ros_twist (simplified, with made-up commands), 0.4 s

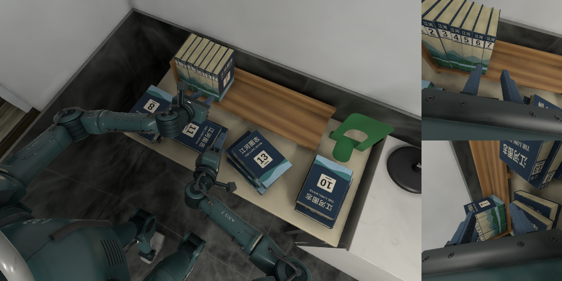R 517 -100 934, 92 13 -37, -37 -4 -93, 62. L 626 21 982, 86 0 -52, 0 -100 0, 35. Base. Camera 265 -260 1695, 30 24 -92, 49 -87 -7

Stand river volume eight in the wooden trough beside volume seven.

right_twist: {linear: {x: 0.000, y: 0.000, z: 0.000}, angular: {x: 0.00, y: 0.00, z: 0.00}}
right_gripper: {position: 0.062}
left_twist: {linear: {x: 0.000, y: 0.000, z: 0.000}, angular: {x: 0.00, y: 0.00, z: 0.00}}
left_gripper: {position: 0.035}
cmd_vel: {linear: {x: 0.005, y: 0.126}, angular: {z: 0.000}}
